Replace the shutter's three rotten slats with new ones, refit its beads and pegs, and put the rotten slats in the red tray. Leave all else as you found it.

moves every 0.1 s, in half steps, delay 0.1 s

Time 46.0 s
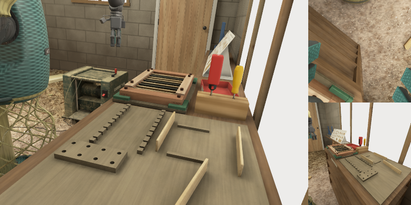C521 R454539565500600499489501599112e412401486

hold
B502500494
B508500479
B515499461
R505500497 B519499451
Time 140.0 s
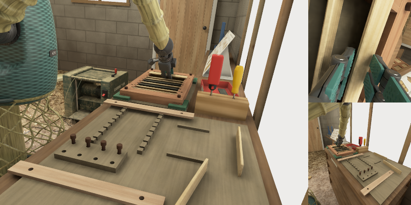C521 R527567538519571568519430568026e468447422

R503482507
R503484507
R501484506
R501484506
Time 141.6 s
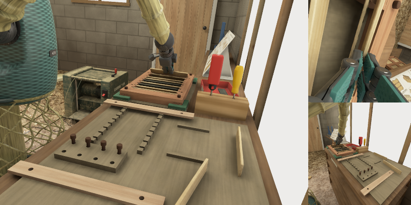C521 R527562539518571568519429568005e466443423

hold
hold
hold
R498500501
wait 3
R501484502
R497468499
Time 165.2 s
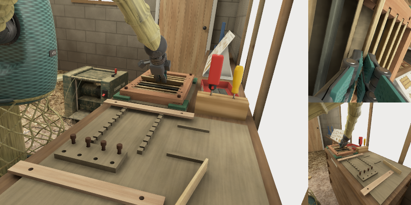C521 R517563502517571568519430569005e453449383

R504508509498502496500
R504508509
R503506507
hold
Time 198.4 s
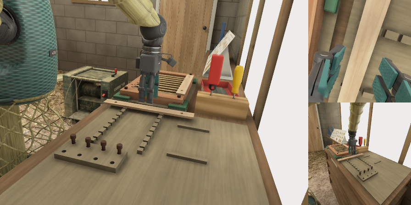C521 R504564438500600500474500403053e432443365

R503536501
R498520501
R498506501
hold
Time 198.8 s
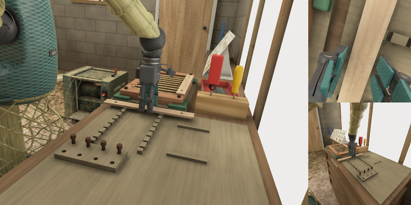C521 R504572438500600500474500403048e436446366

R500498500500500500480
hold
hold
hold
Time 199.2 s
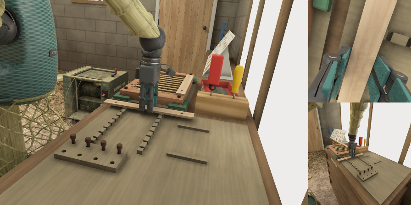C521 R504572438500600500475500403035e435446366

hold
hold
R501482502
R500462504500502500500
R497438519500514500500e481474506
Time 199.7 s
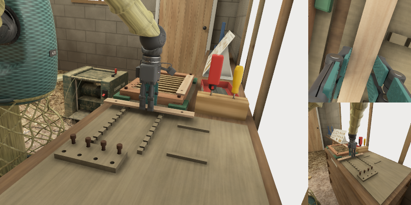C521 R504569438500600500474500403035e435445366

R497424538500530500500e484460524
R499434572500548500500e504446559
R496458602500562500500e527440591
R496480617499572503500e538440612
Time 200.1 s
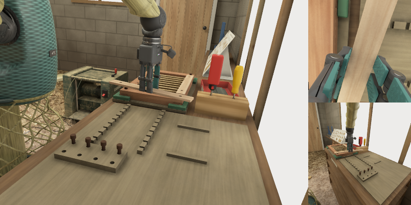C521 R504556449501600500448500414035e432436372

R497490619501576502500e538444623
R495496620502580499500e532448630
R495496620502580499500
R495496620500578500500
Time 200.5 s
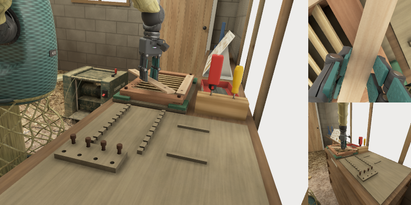C521 R503554475500600499410500457035e440424399

R497496619500576500500
R496500615502568499500
R496504606502558499500
R498518586502542499500
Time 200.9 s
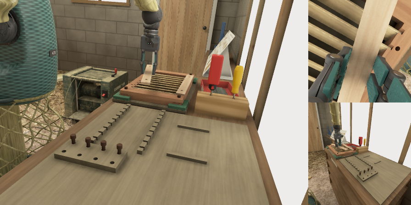C521 R502554500500600499400500510035e443415430

R499528564502526499500e516510567
R499520533502512499500
hold
R499498498
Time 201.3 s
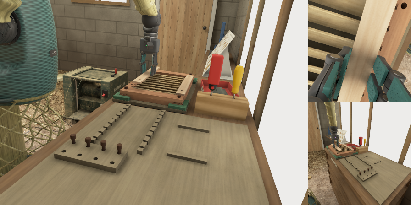C521 R501558511500600499404500527035e445416447

hold
R497502503
R480506520
R461512535
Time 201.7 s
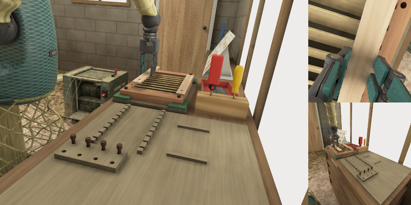C521 R501558512500600500404500527035e445416446

R459522535498500501500
R471528528
R486526513
R494518502
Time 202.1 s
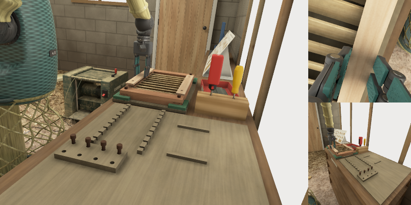C521 R493563518500600499404500527035e444415455

R498508501
hold
hold
R500500500500500500514
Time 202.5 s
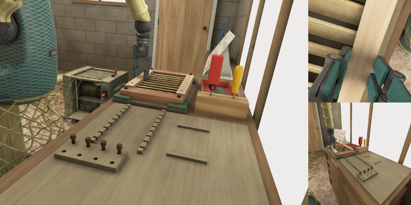C521 R493565518500600499404500527035e445416456

hold
hold
hold
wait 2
R500486500
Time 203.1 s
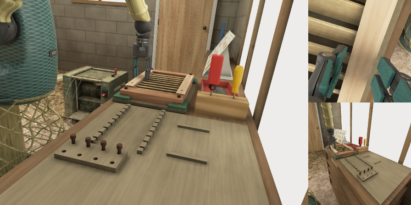C521 R493565518500600499404500527050e445416456

R499470494500502500480
R496456465500508500500
R491454430500514500500
R489464400500522500500
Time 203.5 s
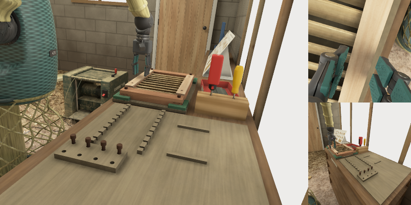C521 R493559515500600499404500529036e442413452

R488478383500528500500
R488488377500532500500e457476427
R488494377498536501500e459480431
R487496375498540501500e458482444
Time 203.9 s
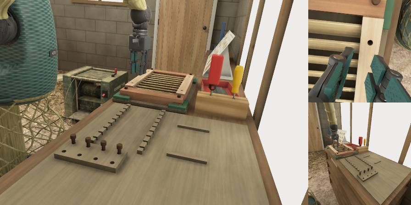C521 R490554491500600500412500547029e432406436

R488498377498542501500e457482451
R486498377498542501500e459484455
R487498375498544501500e458486459
R490498376498546501500
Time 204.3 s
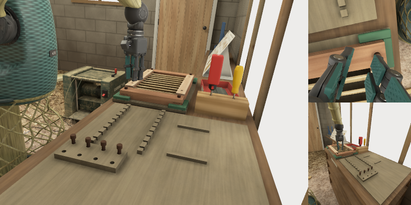C521 R487553464500600500431500572029e423403423

R488500377498546501500
R488500377498546501500
R490498376498544501500
R490498376497544499500
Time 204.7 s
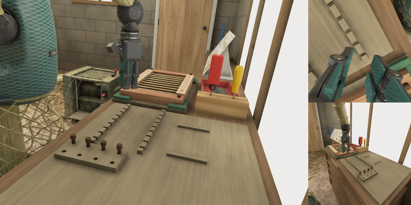C521 R485553438500600501459499591029e414401413

R489498374496544500500
R489498374496544502500e475500467
R490498376498540501500
R489500374497538499500
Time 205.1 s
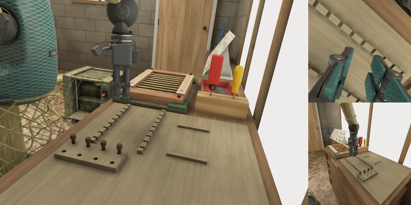C521 R482552411500600500491499600030e408401405

R489502374497536499500
R489506380498532501500
R490512387496526502500
R492524406496518502500
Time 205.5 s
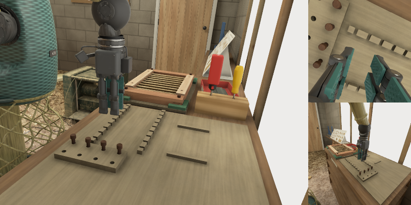C521 R480553384500600501517499598029e403403395

R495528433497510499500e511522465
R499520463497504499500e508514479
hold
hold
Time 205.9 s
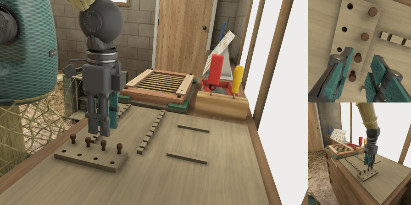C521 R478558369500600501526499596030e405408387

hold
hold
R499500498
hold
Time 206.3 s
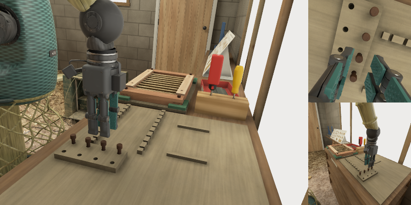C521 R478558369500600500526500596030e405407388

R500498500
hold
R500500500
hold
hold
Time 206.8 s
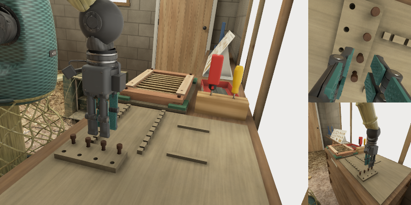C521 R478558368500600500526500596030e405407388

R500522500500500500494
R500542500
R500546500
R501534502
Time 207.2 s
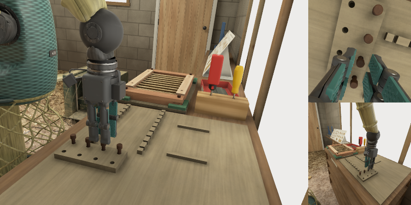C521 R478564368500600500526500596024e408410387

R499516503
hold
hold
R500500500500500500476
hold
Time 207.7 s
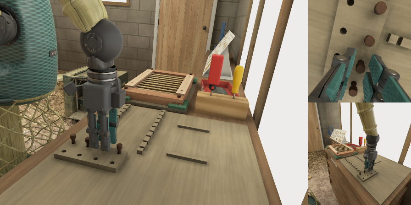C521 R478568368500600500526500596023e412412386

hold
hold
hold
hold
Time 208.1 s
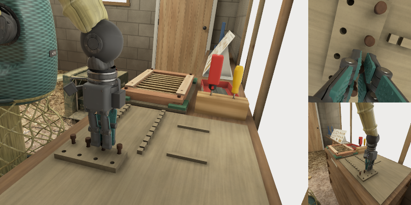C521 R478568368500600500526500596008e412412386

hold
R501498502
hold
R499498503
R499498503
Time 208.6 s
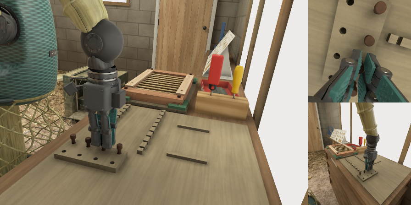C521 R478568368500600500526500596008e412412386

hold
hold
R501474502
R504448505
R517438530
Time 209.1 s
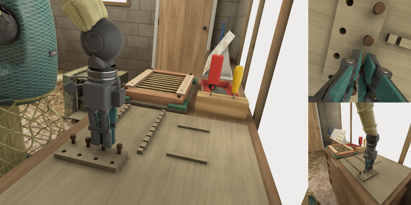C521 R478566369500600500526500596008e410411387

R536442558
R554458583e519482553
R565472598e535490555
R566484602e546496556
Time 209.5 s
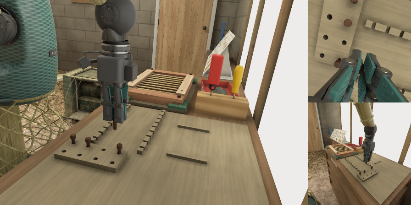C521 R485554380500600499526501596008e409405396

R567488604e549500557
R568492606e550504559
R570492607e547508558
R568492606e547510558
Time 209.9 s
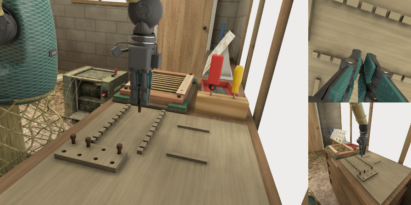C521 R500551402499600499526501596008e420405410

R569492603e545510559
R570492605e546514561
R568492606e544516561
R567492604e542518562
